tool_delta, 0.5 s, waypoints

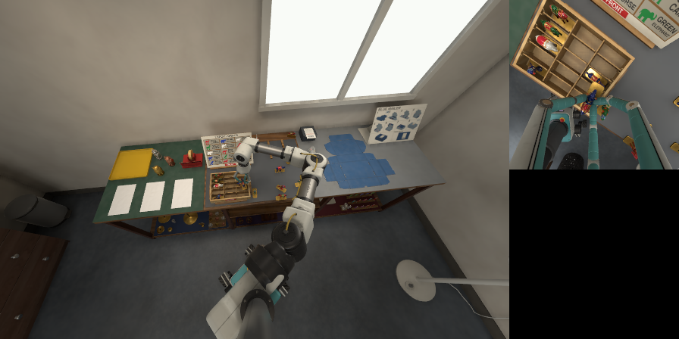R -71 997 523, -3 100 -3, 98 4 21, 10, tips 0 -22 202, 6 1 199, -6 1 199. Base. Head -44 58. Camera 1141, 0 85 52, 100 0 0

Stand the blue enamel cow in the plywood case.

R500428502506503588490t500509498i498494499m502493498 B500499500 E501500
